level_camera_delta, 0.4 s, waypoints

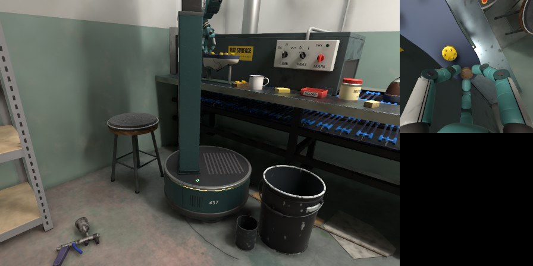R 54 26 1743, 0 100 -1, -95 0 33, 26, tips 0 -21 152, 19 11 152, -18 10 153. Base. Camera 910, 1 35 94, 100 -3 0

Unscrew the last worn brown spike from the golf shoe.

R500501499500407501482t500507497i492495496m509495496 B500500500
